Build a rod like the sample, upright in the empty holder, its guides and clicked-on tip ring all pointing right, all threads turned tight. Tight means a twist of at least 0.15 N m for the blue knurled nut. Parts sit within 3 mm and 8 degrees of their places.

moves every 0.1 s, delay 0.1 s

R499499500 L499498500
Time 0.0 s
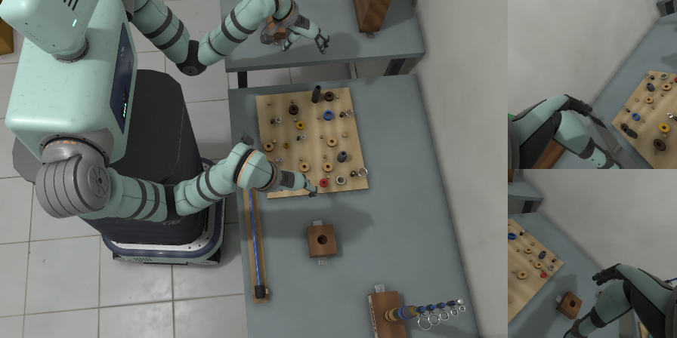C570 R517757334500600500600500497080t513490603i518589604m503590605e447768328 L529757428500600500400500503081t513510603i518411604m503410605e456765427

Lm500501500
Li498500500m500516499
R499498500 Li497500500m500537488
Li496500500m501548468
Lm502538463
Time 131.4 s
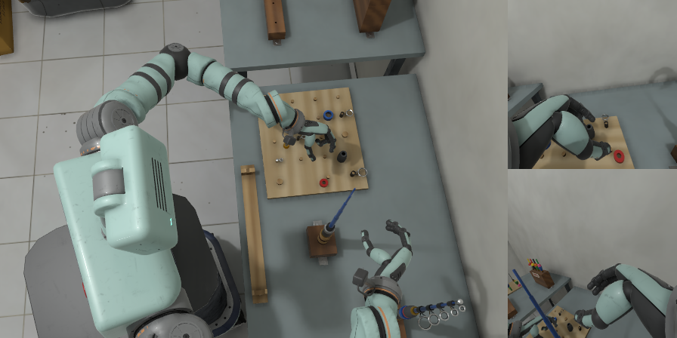C570 R557722303472550582595500532037t513514604i518565605m503565606e513708194 L542790375529582450413500450026t512487605i513434605m505463562e443761422

L498511546500482500500
L498511546501482500500
L498511547501482500500
L499512546500482500500
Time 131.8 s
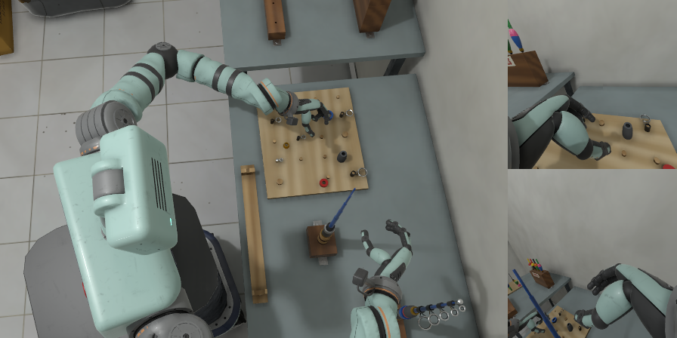C570 R557722303472550582595500532037t513514604i518565605m503565606e513708194 L541795396541582460431500428026t512487605i513434605m505463562e436763423

L500513544500482500500
L503518535501482500500
L506523525501483500500
L509523512500489500500e512513487
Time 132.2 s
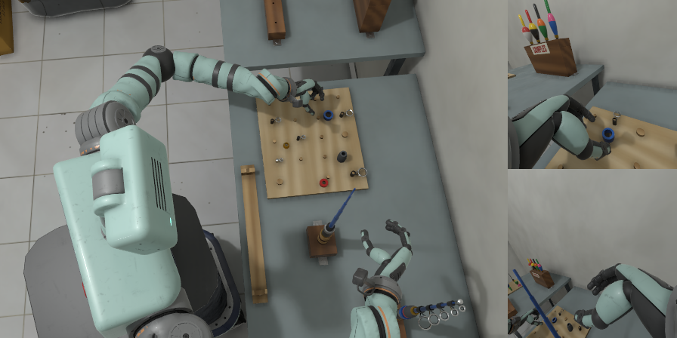C570 R557722303472550582595500532037t513514604i518565605m503565606e513708194 L542803414550582472452499412026t512487605i513434605m505463562e436768420

L509520502501495499500e512509489
L505511498501498499500e508506493
Le504503497
hold
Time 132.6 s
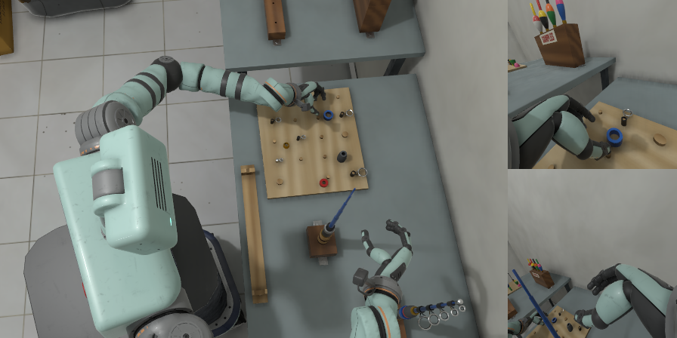C570 R557723303472550582595500532037t513514604i518565605m503565606e513708194 L545810416553582477459500409026t512487605i513434605m505463562e439771417

hold
hold
hold
L503504498
L507510497
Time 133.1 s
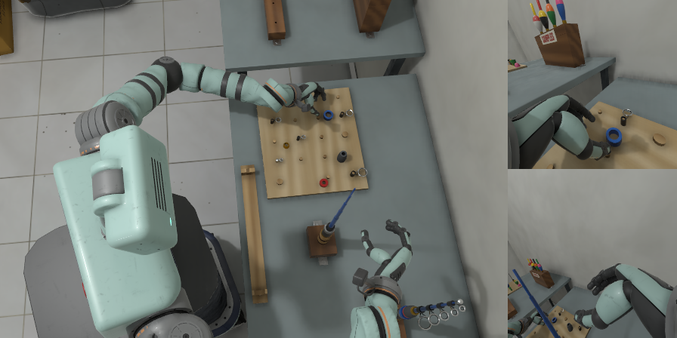C570 R557722303472550582595500532037t513514604i518565605m503565606e513708194 L546811416553582477459500409026t512487605i513434605m505463562e439771417

L509513496
L510513495500500500500t500497500i500503500
L509512495t501495499
L506510496t501493499i501505500m500500498
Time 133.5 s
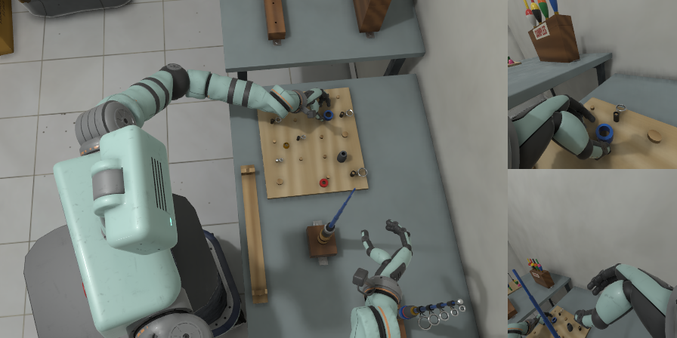C570 R557722303472550582595500532037t513514604i518565605m503565606e513708194 L551818414552582476459500409023t512485605i513436605m505463562e444774413

L503505498t500499500i500501500m500500501
Lt500496500i500504500m500500499
L499499500t500502500i499500500m500500501
Lt500499500i500502500
Lt500496500i500504500
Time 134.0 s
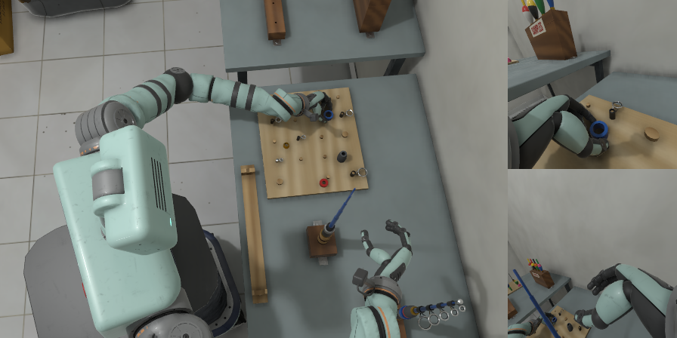C570 R557722303472550582595500532037t513514604i518565605m503565606e513708194 L551819413552582477459500409018t513482604i513439605m505464562e445775412

hold
Li500504500
Lt499498500i500502500
Lt500495499i501505499m500500498
Lm500500497
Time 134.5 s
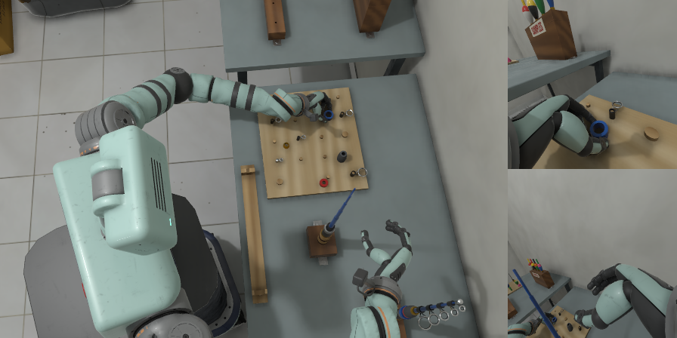C570 R557722303472550582595500532037t513514604i518565605m503565606e513708194 L551819413552582476459500409016t513481605i513441605m505464562e445775412

Lt500494499i501506499
Li500505499m500500497
Li500504499
Lm500500498
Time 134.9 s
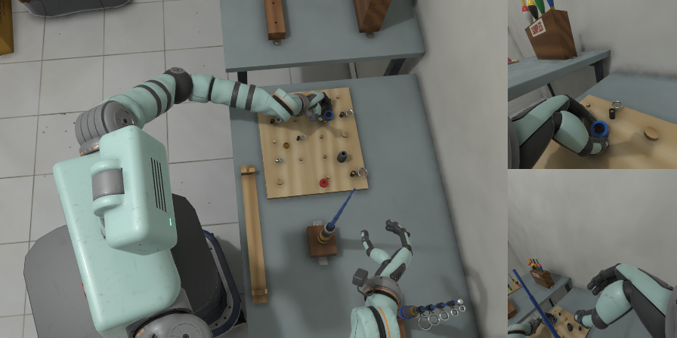C570 R557722303472550582595500532037t513514604i518565605m503565606e514708194 L551819413552582476459500409015t513480605i513443605m505464558e445775412

L499498500t500494499m500500498
L499496500
L499491500
L499484499t500496499i500503499
